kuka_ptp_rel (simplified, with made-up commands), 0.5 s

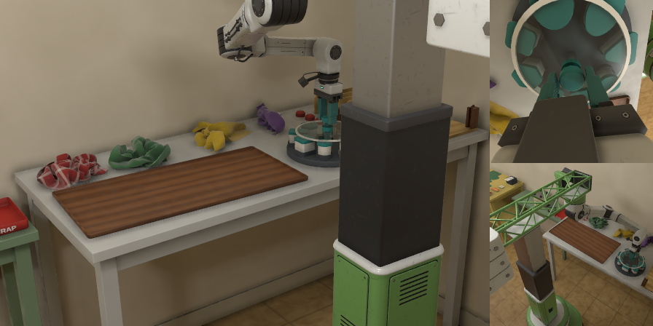R joints 4 66 96 82 -66 -81 3, 634 -385 122, 0 0 -100, -100 5 0, 45. Torso joints 608. Base. Camera -1069 922 810, 80 -47 -37, -51 -86 -3

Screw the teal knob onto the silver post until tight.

PTP_REL {A1 -0.68, A2 -5.90, A3 -7.14, A4 0.46, A5 6.58, A6 -5.97, A7 -54.87}
